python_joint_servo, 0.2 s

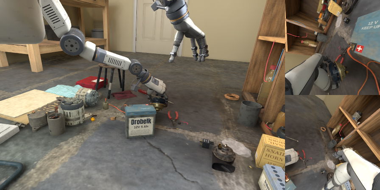R joints 76 17 -88 86 -139 75 -105, 531 8 343, 0 0 -100, 100 0 0, 96, tips 15 -12 123, 21 106 124, 4 106 125, -13 107 122, -28 104 102. L joints 23 10 -19 51 12 -26 -34, 549 197 99, 28 37 -89, -80 60 0, 40, tips 15 -14 124, 16 -93 126, 6 -45 63, -10 -43 56, -22 -42 51. Torso joints 20. Camera 116 -474 441, 43 83 -37, 89 -44 4
right.servo_j([1.324, 0.289, -1.535, 1.495, -2.425, 1.313, -1.834])
right.gripper.move(0.096)
right.move_thumb(0.015, -0.012, 0.123)
right.move_index(0.021, 0.106, 0.124)
right.move_middle(0.004, 0.106, 0.125)
right.move_ring(-0.013, 0.107, 0.122)
right.move_little(-0.028, 0.104, 0.102)
left.servo_j([0.400, 0.182, -0.338, 0.892, 0.214, -0.457, -0.592])
left.gripper.move(0.040)
left.move_thumb(0.015, -0.014, 0.124)
left.move_index(0.016, -0.093, 0.126)
left.move_middle(0.006, -0.045, 0.063)
left.move_ring(-0.010, -0.043, 0.056)
left.move_little(-0.022, -0.042, 0.051)
torso.move(0.020)

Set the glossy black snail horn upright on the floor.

left.servo_j([0.377, 0.192, -0.326, 0.942, 0.215, -0.487, -0.579])
left.gripper.move(0.025)
left.move_thumb(0.019, -0.057, 0.110)
left.move_index(0.019, -0.045, 0.117)
left.move_ring(-0.011, -0.042, 0.056)
left.move_little(-0.021, -0.042, 0.051)
